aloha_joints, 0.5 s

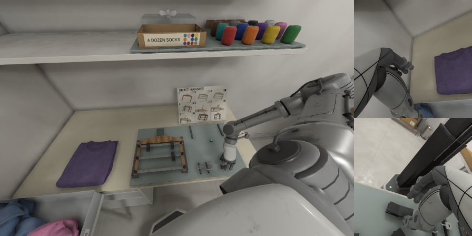R joints 35 89 -87 120 107 -53 -120, 246 -446 830, 0 1 -100, -75 66 0, 36, tips 14 25 135, 26 77 136, 7 76 135, -11 43 71. L joints 2 77 13 135 65 -82 42, 495 449 1172, 0 0 -100, -100 0 0, 104, tips 9 10 133, 25 -112 135, 6 -113 135, -11 -113 131. Torso joints 834. Base. Head -29 46. Camera 124 -39 1534, 61 -33 -72, -48 -88 0
[0.027, 1.336, 0.223, 2.364, 1.138, -1.433, 0.733, 1.00, 0.009, 0.010, 0.133, 0.025, -0.112, 0.135, 0.006, -0.113, 0.135, -0.011, -0.113, 0.131, 0.611, 1.561, -1.513, 2.103, 1.874, -0.919, -2.090, 0.34, 0.014, 0.025, 0.135, 0.026, 0.077, 0.136, 0.007, 0.076, 0.135, -0.011, 0.043, 0.071, 0.834, 0.000, 0.000, 0.000, -0.499, 0.798]

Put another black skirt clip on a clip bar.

[0.027, 1.336, 0.223, 2.364, 1.138, -1.433, 0.733, 1.00, 0.009, 0.010, 0.133, 0.025, -0.112, 0.135, 0.006, -0.113, 0.135, -0.011, -0.113, 0.131, 0.596, 1.547, -1.536, 2.090, 1.791, -0.975, -2.175, 0.35, 0.014, 0.024, 0.135, 0.026, 0.076, 0.136, 0.007, 0.077, 0.135, -0.011, 0.044, 0.071, 0.834, 0.000, 0.000, 0.000, -0.499, 0.798]
